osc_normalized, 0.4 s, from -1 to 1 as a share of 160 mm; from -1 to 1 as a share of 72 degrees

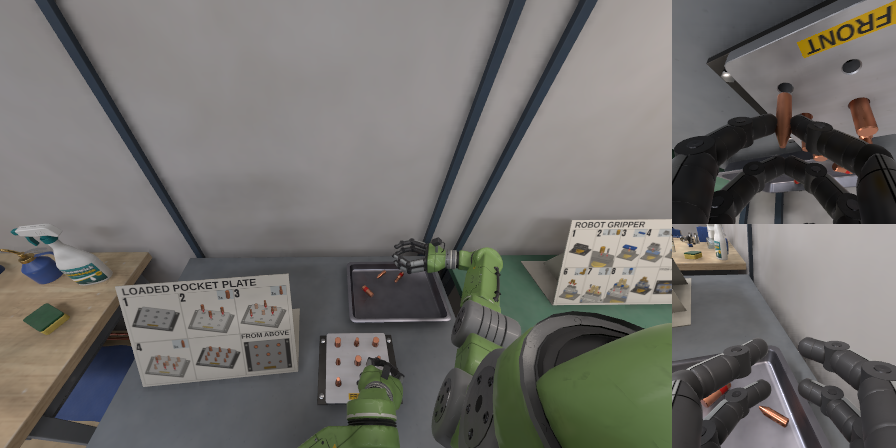R 564 -369 138, 56 79 -26, 82 -56 9, 22, tips 19 -19 146, 18 19 146, -18 19 147, -18 -19 146. L 261 -193 74, 42 -39 -82, 67 74 -1, 7, tips 18 11 146, 18 -12 146, -18 -4 146, -18 6 145. Base. Camera 112 -25 776, 70 -19 -68, -27 -96 0

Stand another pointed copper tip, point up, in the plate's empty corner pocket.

[-0.002, 0.001, 0.004, 0.000, 0.000, 0.000, 0.64, 0.000, 0.000, 0.000, 0.000, 0.000, 0.000, 0.000, 0.000, 0.000, 0.000, 0.000, 0.000, 0.003, -0.001, -0.012, 0.000, 0.000, 0.000, 1.00, 0.000, 0.000, 0.000, 0.000, 0.000, 0.000, 0.000, 0.000, 0.000, 0.000, 0.000, 0.000, 0.000, 0.000, 0.000]
